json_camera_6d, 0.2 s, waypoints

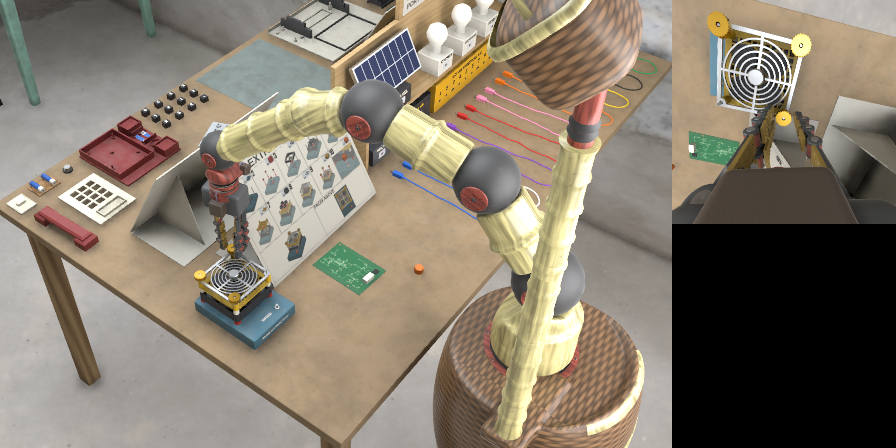R -238 45 1928, 0 71 70, -92 -28 29, 31. Base. Camera 2323, 0 -71 -70
{"arm": {"position": [-0.238, 0.045, 1.928], "rotation": [-0.400, 0.646, -0.650, -0.916, -0.279, 0.287], "gripper": 0.031}, "base": [0.000, 0.000, 0.000]}

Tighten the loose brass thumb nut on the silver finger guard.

{"arm": {"position": [-0.238, 0.045, 1.928], "rotation": [-0.046, 0.704, -0.709, -0.999, -0.029, 0.036], "gripper": 0.019}, "base": [0.000, 0.000, 0.000]}
